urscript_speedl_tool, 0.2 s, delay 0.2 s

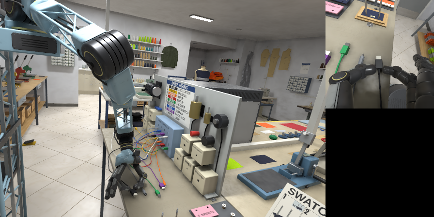R -72 545 689, 29 71 -64, -84 -14 -53, 13, tips 0 -21 158, 30 97 175, 0 15 160, -30 97 175. Base. Camera 565, 3 24 97, 99 -11 0

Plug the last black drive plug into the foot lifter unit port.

speedl(in_tool([0.040, 0.010, -0.039, 0.00, 0.00, 0.00]), a=5)
rq_move(254)
set_thumb([0.000, -0.009, 0.001])
set_index([0.000, 0.005, -0.001])
set_middle([0.000, 0.015, 0.006])
set_ring([0.000, 0.010, -0.004])
set_base([0.000, 0.000, 0.00])
